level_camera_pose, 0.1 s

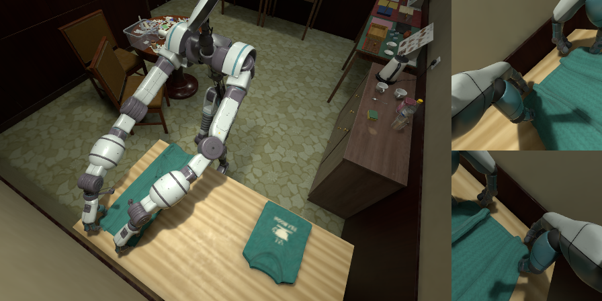R -622 1174 321, -1 100 0, -26 0 -96, 50, tips 21 23 153, 30 93 154, 6 93 155. L -440 1176 225, 0 100 0, 70 -1 71, 50, tips 21 -23 153, 30 -93 155, 6 -94 154. Base. Camera 2012, 4 83 56, 100 -5 0
R345793330499600500474500404050t500500500i500500500m500500500 L390794306500600500570499571050t500500500i500500500m500500500 B500500500

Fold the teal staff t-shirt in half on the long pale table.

R344794330499600500474500404050 L390795306500600500570500571050
